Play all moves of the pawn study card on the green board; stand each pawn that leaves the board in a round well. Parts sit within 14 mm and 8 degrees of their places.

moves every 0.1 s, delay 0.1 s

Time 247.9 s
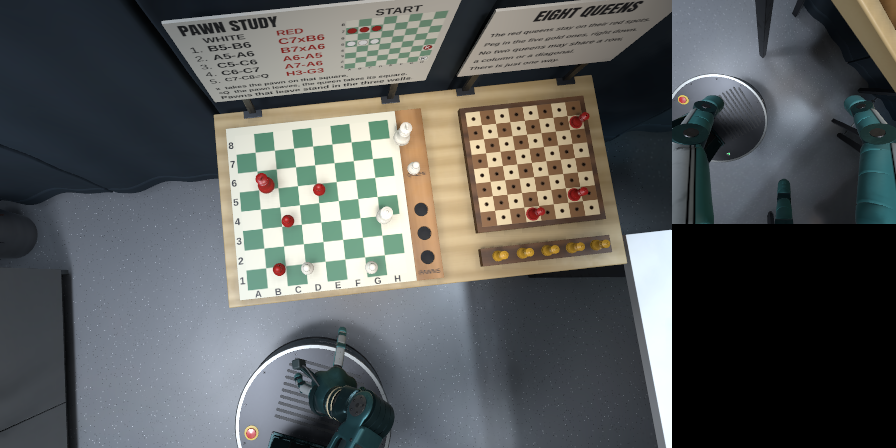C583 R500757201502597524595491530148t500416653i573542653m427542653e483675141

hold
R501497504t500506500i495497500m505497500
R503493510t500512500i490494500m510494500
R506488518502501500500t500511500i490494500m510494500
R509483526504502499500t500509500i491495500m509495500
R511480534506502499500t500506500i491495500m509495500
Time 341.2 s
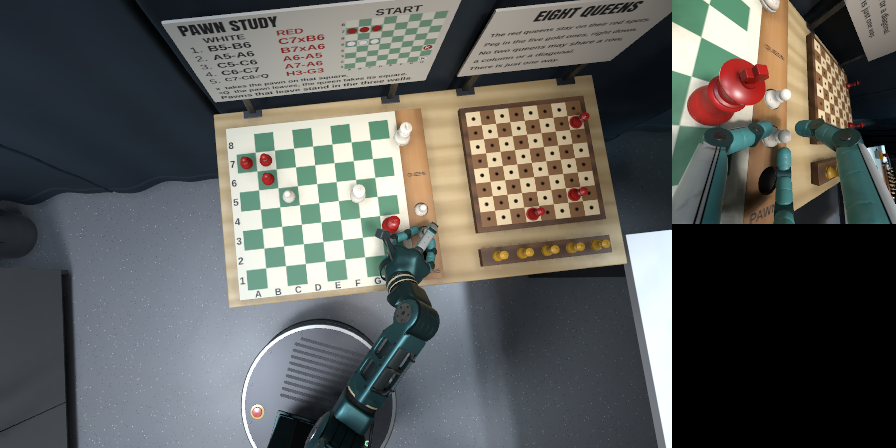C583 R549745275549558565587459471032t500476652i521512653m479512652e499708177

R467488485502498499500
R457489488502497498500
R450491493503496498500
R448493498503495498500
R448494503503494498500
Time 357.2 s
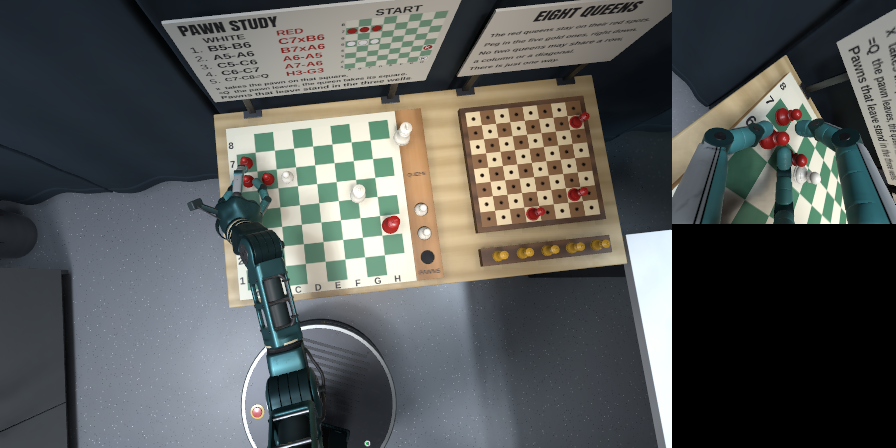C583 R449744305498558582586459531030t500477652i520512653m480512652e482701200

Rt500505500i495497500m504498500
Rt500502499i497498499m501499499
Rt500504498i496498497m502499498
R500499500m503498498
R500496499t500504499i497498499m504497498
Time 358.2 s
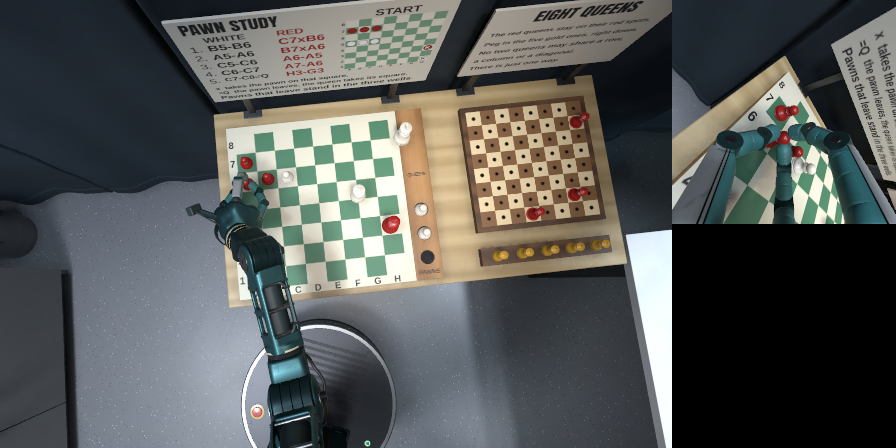C583 R450741301498558582586459531013t500486652i512507652m486508652e483703195

R501505484500499500500
R501507490
R500508496
R500506499
hold
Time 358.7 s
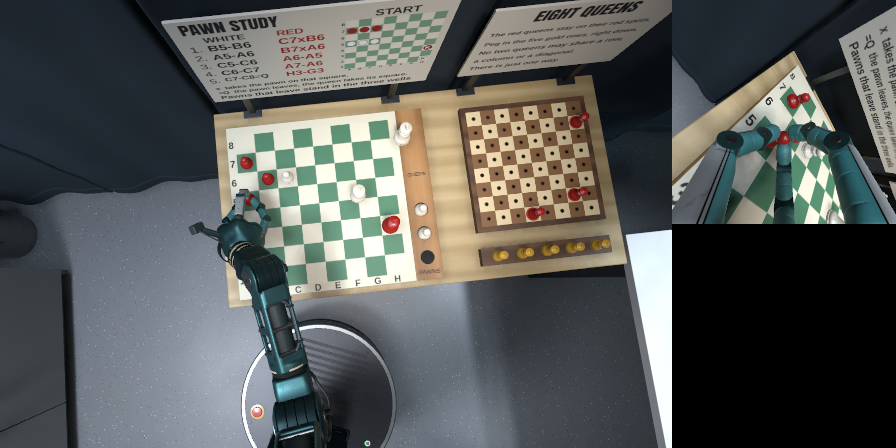C583 R451743293496558582585459533013t500486652i512507651m486508652e485705188

hold
hold
hold
R500501500t500501499i499500499m502499499
Rt500499500i499500500m501500500
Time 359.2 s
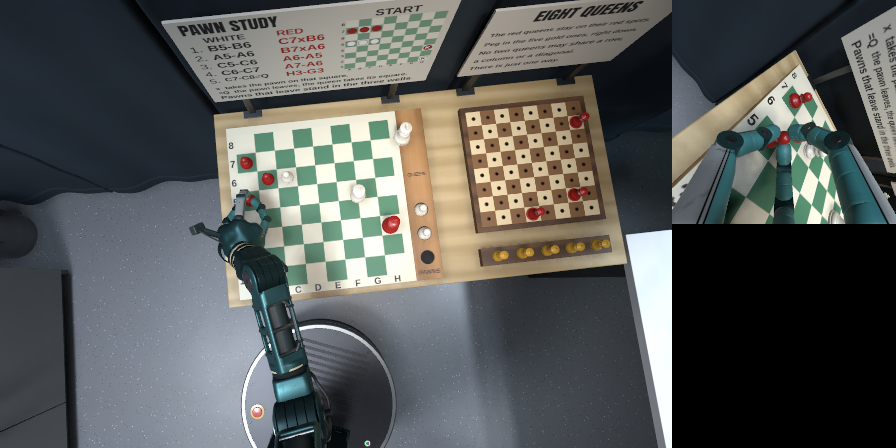C583 R451744293496558582585459533013t500486652i512507651m486508652e485705188

R500501500i501500500m499501500
Rt500498500i501501500m498501500
Rt500498500i502501500m497501500
Rt500497500i503502500m497502500
Rt500492500i507504500m493504500
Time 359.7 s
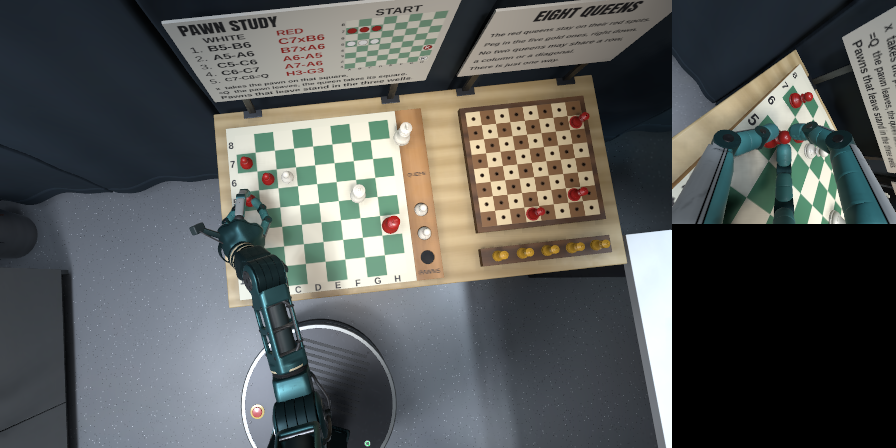C583 R451744293496558582585459533018t500483652i514508652m484509652e485705188

R500500500m495503500
Ri504502501m497502501
R500499499i502501501
R501495495
R503490491
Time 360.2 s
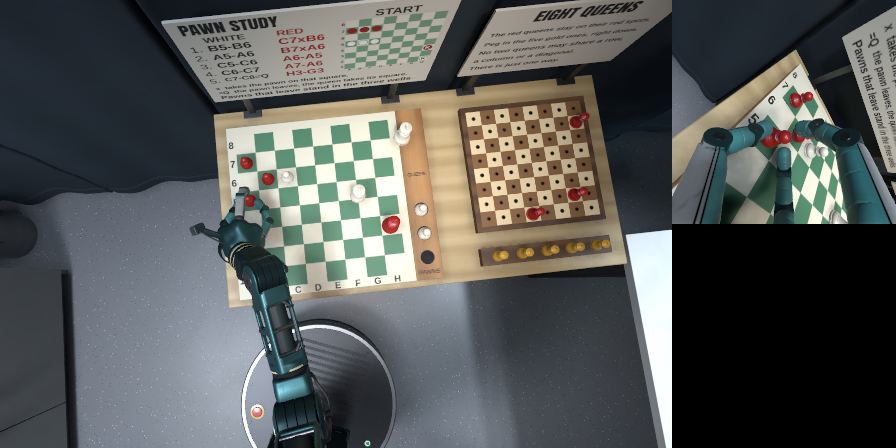C583 R451744293496558582585459533032t500476652i521512652m479512653e485705188

R511485491
R520482494501499500500
R531485504501498500500
R538490514501498500500
R536495518
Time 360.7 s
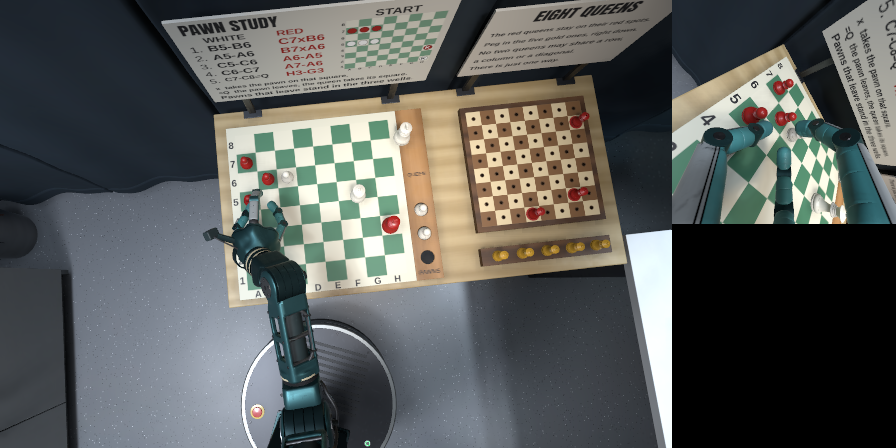C583 R461736291495557582585459534032t500476652i521512652m479512653e488706185

R530499518500499500500
R519503516
R510505513
hold
R501501502
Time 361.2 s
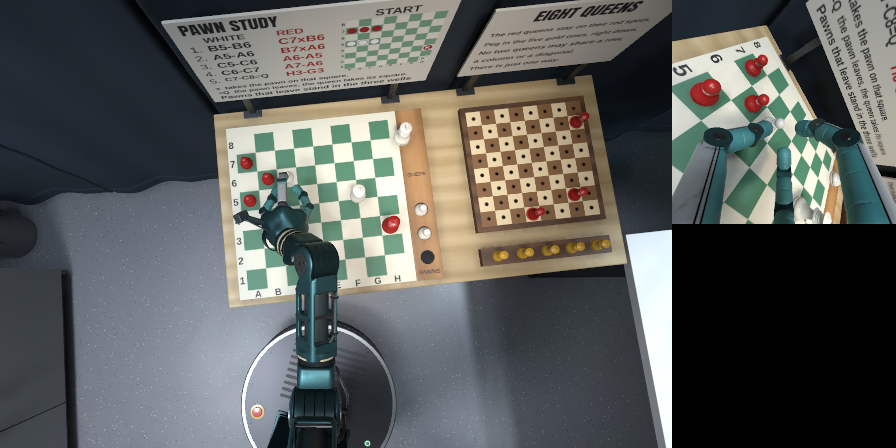C583 R473737300493557582584459535032t500476652i521512652m479512653e491704193

hold
R500500500
R500501501
R499506506
R498511512
R498513514
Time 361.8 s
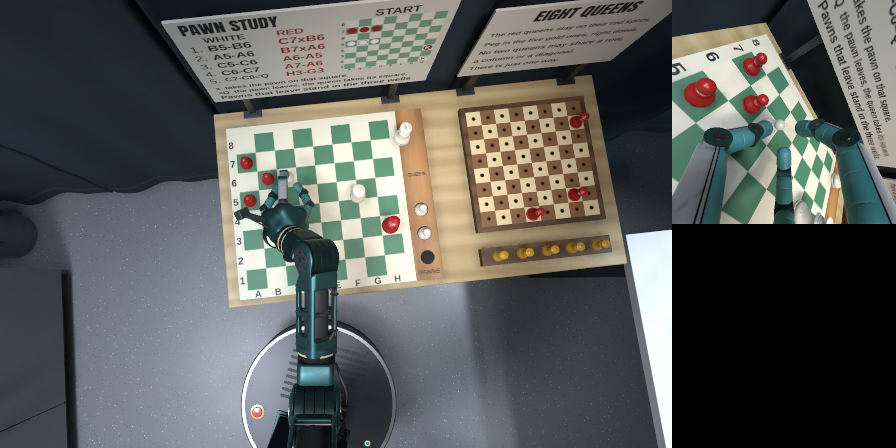C583 R473739302494557582584459535032t500476652i521512652m479512653e491704194

R498512513
R499509510
R500506507
R500503503
hold
